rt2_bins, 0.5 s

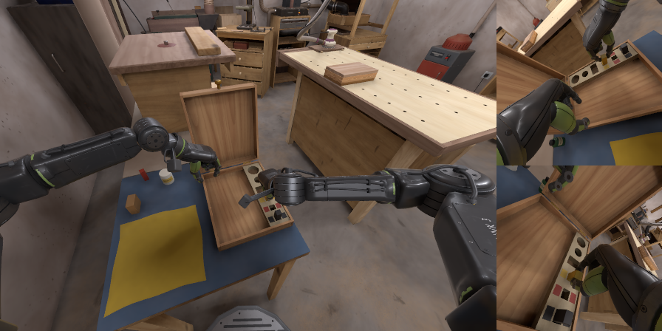R 474 -73 69, 13 -10 -99, 95 28 10, 6, tips 16 32 124, 16 60 125, 6 45 63, -10 43 56, -22 41 51. L 502 121 130, 0 0 -100, -50 87 0, 20, tips 15 -22 125, 16 -71 125, 6 -44 74, -10 -40 66, -21 -39 59. Base. Camera 105 -1 579, 70 -1 -71, -2 -100 0

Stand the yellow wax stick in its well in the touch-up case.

0 135 124 119 140 150 129 255 128 128 128 128 128 128 128 128 128 128 128 128 128 128 128 128 128 128 128 128 128 200 128 128 128 128 128 128 128 128 128 128 128 128 128 128 128 128 128 128
